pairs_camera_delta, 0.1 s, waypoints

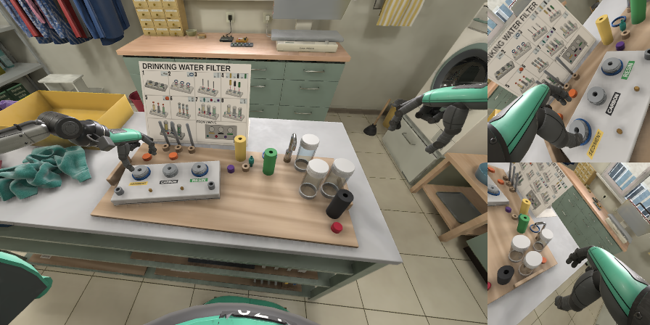R 381 -60 419, 0 67 75, -39 -69 61, 68, tips 15 5 124, 24 89 125, 6 89 125, -10 40 66, -22 39 60. L -328 -11 598, 1 68 74, -47 65 -59, 68, tips 15 -5 124, 23 -88 126, 7 -88 125, -10 -41 64, -21 -38 58. Base. Head 7 45. Camera 1391, -1 -68 -74

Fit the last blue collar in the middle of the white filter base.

R: position x=+0 y=+0 z=+1 rotation rx=+0.2 ry=-0.2 rz=-0.1 grip=+1 thumb thumb_x=+0 thumb_y=+0 thumb_z=+0 index index_x=+0 index_y=+1 index_z=+0 middle middle_x=+0 middle_y=+0 middle_z=+0 ring ring_x=+0 ring_y=+0 ring_z=-1 little little_x=+0 little_y=+0 little_z=+0 | L: position x=+94 y=-36 z=-5 rotation rx=+0.0 ry=+2.9 rz=+3.1 grip=+1 thumb thumb_x=+0 thumb_y=+0 thumb_z=+0 index index_x=+1 index_y=-1 index_z=+0 middle middle_x=+0 middle_y=+0 middle_z=+0 ring ring_x=+0 ring_y=+0 ring_z=+1 little little_x=+1 little_y=+1 little_z=-1 | base forward=+0 left=+0 turn_left=+0.0 | head pan=+0.6 tilt=-0.2
